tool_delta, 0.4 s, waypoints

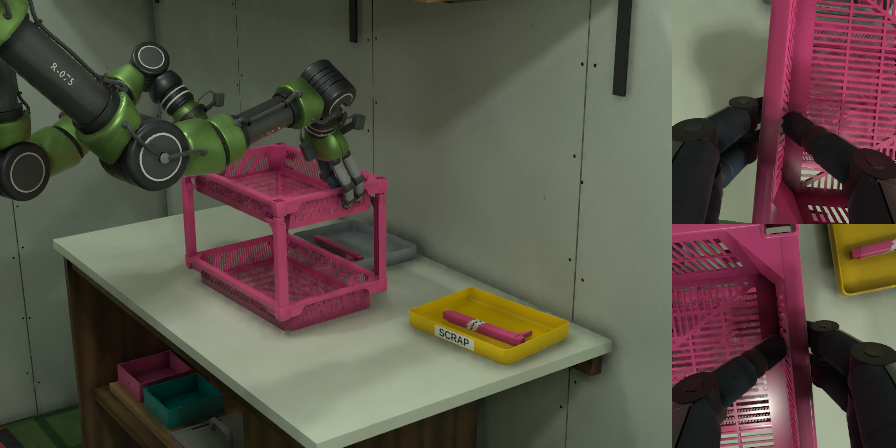R 10 533 1780, 32 93 19, 57 -4 -82, 0, tips 0 -6 145, 12 8 147, -12 8 146. L -242 534 1992, 35 89 29, 59 3 -80, 0, tips 0 7 145, 12 -8 147, -12 -7 146. Base. Camera 758, -1 31 95, 100 2 0

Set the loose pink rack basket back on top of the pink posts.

R496501507500500500500t500514493i500484493m500488495 L495502508500500500501t500487494i500518491m500510496 B500500500
